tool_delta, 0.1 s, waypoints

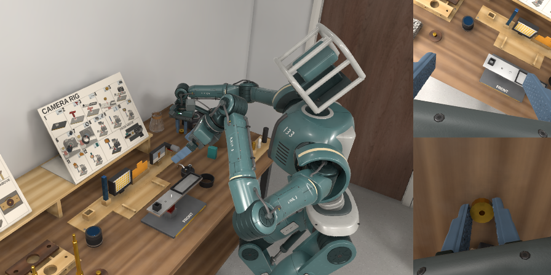R -62 1084 1776, 1 100 0, -96 1 28, 27. L -31 694 1046, -62 77 18, 28 -1 96, 110. Base. Camera 1120, 3 53 85, 100 -5 0

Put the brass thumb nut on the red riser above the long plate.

R584488454498501458483 L500500501499500501500 B500500500
